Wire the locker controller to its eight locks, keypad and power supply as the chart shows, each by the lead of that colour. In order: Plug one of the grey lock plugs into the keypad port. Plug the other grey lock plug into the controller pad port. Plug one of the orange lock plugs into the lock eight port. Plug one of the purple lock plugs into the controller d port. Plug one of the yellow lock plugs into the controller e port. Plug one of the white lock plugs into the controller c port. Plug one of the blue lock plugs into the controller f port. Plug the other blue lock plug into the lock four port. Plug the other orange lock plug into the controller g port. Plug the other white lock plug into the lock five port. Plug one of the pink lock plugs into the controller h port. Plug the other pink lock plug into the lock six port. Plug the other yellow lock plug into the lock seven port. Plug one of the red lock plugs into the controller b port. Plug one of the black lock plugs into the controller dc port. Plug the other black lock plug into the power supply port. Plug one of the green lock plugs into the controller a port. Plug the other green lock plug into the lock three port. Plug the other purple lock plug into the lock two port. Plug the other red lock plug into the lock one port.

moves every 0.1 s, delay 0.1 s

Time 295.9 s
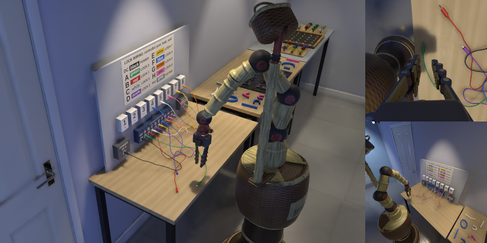C532 R531825660496600494415500552025e598672658

R503515498500501499500
R505533497500502499500
R506547496500503500500
R505549497500503500500
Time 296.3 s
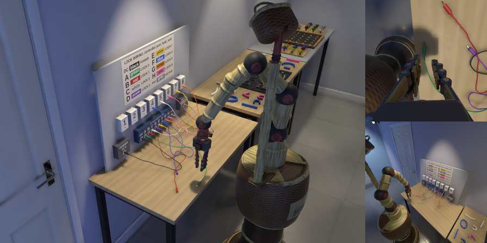C532 R532837659497600494416501554025e588678659

R505547498500503500500
R504542499
R503529499
R502517499
